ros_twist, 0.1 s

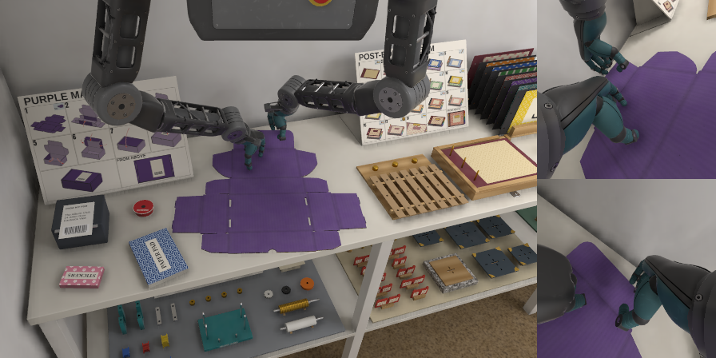R 339 -42 36, -12 -3 -99, 95 27 -13, 28, tips 16 17 107, 16 77 107, 6 44 74, -10 40 67. L 239 33 17, -1 -2 -100, -86 51 -1, 36, tips 16 -13 124, 16 -85 125, 6 -44 73, -10 -40 65. Base. Camera -860 83 908, 75 -6 -66, -6 -100 3

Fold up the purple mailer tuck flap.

right_twist: {linear: {x: -0.083, y: -0.044, z: 0.055}, angular: {x: 0.00, y: 0.00, z: 0.00}}
right_gripper: {position: 0.012}
right_thumb: {thumb_x: 0.000, thumb_y: 0.000, thumb_z: 0.000}
right_index: {index_x: 0.002, index_y: -0.010, index_z: 0.001}
right_middle: {middle_x: 0.000, middle_y: 0.000, middle_z: 0.000}
right_ring: {ring_x: 0.000, ring_y: 0.000, ring_z: 0.000}
left_twist: {linear: {x: 0.000, y: 0.000, z: 0.000}, angular: {x: 0.00, y: 0.00, z: 0.00}}
left_gripper: {position: 0.048}
left_thumb: {thumb_x: 0.000, thumb_y: 0.000, thumb_z: 0.000}
left_index: {index_x: 0.000, index_y: 0.000, index_z: 0.000}
left_middle: {middle_x: 0.000, middle_y: 0.000, middle_z: 0.000}
left_ring: {ring_x: 0.000, ring_y: 0.000, ring_z: 0.000}
cmd_vel: {linear: {x: 0.000, y: 0.000}, angular: {z: 0.00}}
